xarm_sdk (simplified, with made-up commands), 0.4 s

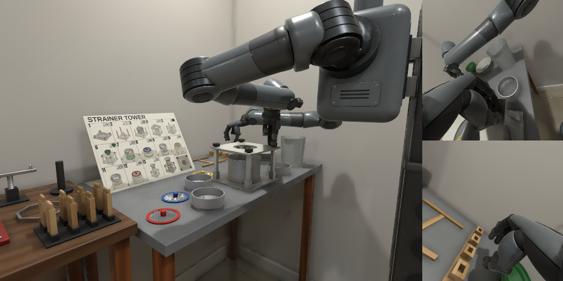R 698 -374 106, 24 -4 -97, 96 -12 24, 38, tips 16 20 123, 26 74 125, 6 74 125, -13 40 66. L 347 -130 156, 1 4 -100, -47 88 4, 22, tips 17 -27 123, 25 -67 125, 6 -64 124, -13 -40 65. Base. Camera -35 775 312, 60 -79 -15, -80 -61 0
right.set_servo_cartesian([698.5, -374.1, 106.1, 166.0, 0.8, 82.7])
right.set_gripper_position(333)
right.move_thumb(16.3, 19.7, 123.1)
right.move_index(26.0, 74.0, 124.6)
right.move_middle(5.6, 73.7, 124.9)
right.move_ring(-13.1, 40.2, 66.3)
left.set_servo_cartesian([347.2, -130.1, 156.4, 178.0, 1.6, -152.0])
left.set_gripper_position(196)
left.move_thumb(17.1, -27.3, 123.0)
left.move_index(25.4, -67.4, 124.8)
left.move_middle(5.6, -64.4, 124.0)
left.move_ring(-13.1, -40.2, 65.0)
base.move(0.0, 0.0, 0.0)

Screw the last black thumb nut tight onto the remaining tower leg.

right.set_servo_cartesian([698.2, -374.5, 106.0, 166.0, 0.8, 82.6])
right.set_gripper_position(331)
right.move_thumb(16.4, 19.3, 123.4)
right.move_index(25.9, 74.1, 124.6)
right.move_middle(5.6, 73.6, 124.9)
right.move_ring(-13.3, 40.2, 66.4)
left.set_servo_cartesian([347.1, -130.7, 155.3, 178.1, -0.1, -198.3])
left.set_gripper_position(51)
left.move_thumb(18.8, -44.6, 119.0)
left.move_index(24.4, -55.3, 121.9)
left.move_middle(5.6, -57.2, 121.9)
left.move_ring(-13.2, -40.2, 61.1)
